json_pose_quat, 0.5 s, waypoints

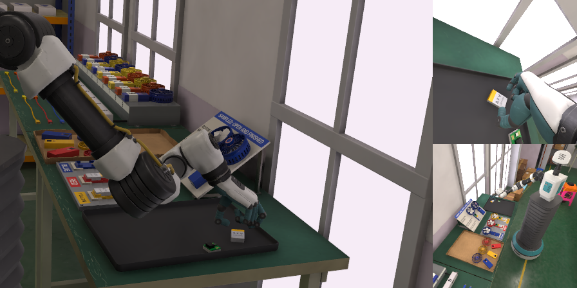R 343 -585 31, 0 0 -100, 7 -100 0, 26, tips 16 18 107, 16 76 108, 7 43 74, -10 40 66, -21 39 60. Base. Camera -1059 -643 645, 96 9 -28, 12 -99 9
{"arm": {"position": [0.343, -0.585, 0.031], "rotation": [0.000, 0.999, 0.037, 0.001], "gripper": 0.026, "thumb": [0.016, 0.018, 0.107], "index": [0.016, 0.076, 0.108], "middle": [0.007, 0.043, 0.074], "ring": [-0.010, 0.040, 0.066], "little": [-0.021, 0.039, 0.060]}, "base": [0.000, 0.000, 0.000]}

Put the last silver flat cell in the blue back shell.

{"arm": {"position": [0.348, -0.585, -0.002], "rotation": [0.001, 0.999, 0.037, 0.001], "gripper": 0.027, "thumb": [0.016, 0.017, 0.107], "middle": [0.007, 0.043, 0.075]}}
